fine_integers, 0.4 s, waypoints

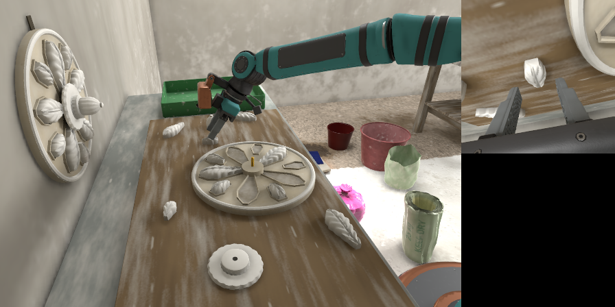R 791 -393 52, 54 8 -84, -14 99 0, 46. Camera 700 495 488, 3 -86 -50, -100 -2 -4
79052,-39271,5217,-1767,25555,584,4552

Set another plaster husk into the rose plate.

79040,-39271,3507,-1736,25554,596,4552
